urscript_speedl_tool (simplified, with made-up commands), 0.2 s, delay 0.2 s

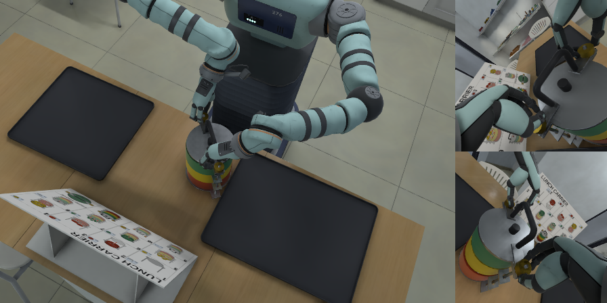R 7 943 651, 0 100 0, -55 0 -84, 17, tips 12 26 104, 21 58 106, 5 53 105. L 50 938 495, 0 100 0, 100 0 6, 8, tips 26 -35 100, 22 -53 104, 4 -59 104. Base. Camera 1125, 7 87 49, 100 -8 0

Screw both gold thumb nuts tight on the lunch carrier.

right: speedl(in_tool([0.000, 0.000, 0.000, 0.00, 0.00, 0.00]), a=5)
right: rq_move(250)
right: set_thumb([0.000, 0.000, 0.000])
right: set_index([0.000, 0.000, 0.000])
right: set_middle([0.000, 0.000, 0.000])
left: speedl(in_tool([-0.001, 0.001, 0.001, 0.00, 0.00, 0.00]), a=5)
left: rq_move(175)
left: set_thumb([-0.008, 0.013, 0.002])
left: set_index([0.000, 0.000, 0.000])
left: set_middle([0.000, 0.000, 0.000])
set_base([0.000, 0.000, 0.00])
